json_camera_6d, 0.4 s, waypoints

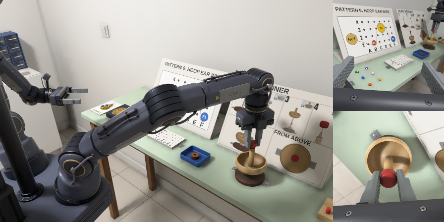R 290 108 942, 7 89 46, 96 -17 20, 26. L -380 -68 1253, 100 0 1, 1 44 -90, 110. Camera 696, -7 -88 -46
{"right": {"position": [0.290, 0.108, 0.942], "rotation": [-0.256, -0.431, 0.865, 0.965, -0.174, 0.198], "gripper": 0.026}, "left": {"position": [-0.380, -0.068, 1.253], "rotation": [0.006, -0.896, -0.444, 0.007, 0.444, -0.896], "gripper": 0.110}}

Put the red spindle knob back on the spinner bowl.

{"right": {"position": [0.290, 0.109, 0.944], "rotation": [0.635, -0.395, 0.664, 0.769, 0.245, -0.591], "gripper": 0.000}, "left": {"position": [-0.379, -0.068, 1.253], "rotation": [0.005, -0.896, -0.445, 0.007, 0.445, -0.896], "gripper": 0.110}}
